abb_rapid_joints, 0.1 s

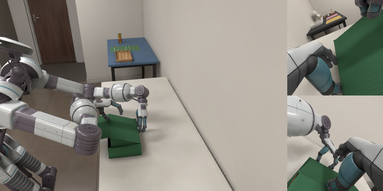R joints 102 28 -98 133 9 -104 100, 612 45 196, 47 0 -88, 88 -1 47, 74, tips 21 14 153, 34 108 155, 9 108 155. L joints 77 24 -45 73 89 -81 -49, 782 45 77, -17 -13 -98, -12 99 -12, 61, tips 22 -17 153, 34 -98 155, 9 -99 154. Torso joints 465. Base. Camera 636 -1301 1041, 12 88 -47, 99 -15 -3
T_ROB_R: MoveAbsJ [102.0,28.4,-97.9,132.8,8.8,-103.7,99.5], vmax, fine, tool0;
T_ROB_R: g_MoveTo 73.9;
T_ROB_R: Set_thumb [21.4,13.9,153.3];
T_ROB_R: Set_index [33.8,108.0,154.9];
T_ROB_R: Set_middle [8.8,108.3,154.6];
T_ROB_L: MoveAbsJ [76.6,24.2,-44.6,72.6,88.5,-81.3,-49.2], vmax, fine, tool0;
T_ROB_L: g_MoveTo 60.7;
T_ROB_L: Set_thumb [21.6,-17.1,153.2];
T_ROB_L: Set_index [34.2,-97.8,154.7];
T_ROB_L: Set_middle [8.8,-98.6,154.4];
Set_torso [464.5];
Set_base [0.0,0.0,0.0];

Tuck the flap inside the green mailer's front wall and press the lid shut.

T_ROB_R: MoveAbsJ [104.5,28.4,-93.5,134.4,15.4,-105.2,97.7], vmax, fine, tool0;
T_ROB_R: g_MoveTo 62.3;
T_ROB_R: Set_thumb [22.8,25.1,152.8];
T_ROB_R: Set_index [33.8,108.2,154.9];
T_ROB_R: Set_middle [8.7,108.1,154.7];
T_ROB_L: MoveAbsJ [76.4,24.3,-44.7,72.8,88.5,-81.4,-49.1], vmax, fine, tool0;
T_ROB_L: g_MoveTo 61.3;
T_ROB_L: Set_thumb [26.3,-16.2,153.6];
T_ROB_L: Set_index [36.3,-97.4,154.0];
T_ROB_L: Set_middle [8.8,-98.8,154.4];
Set_base [-0.2,0.1,0.0];
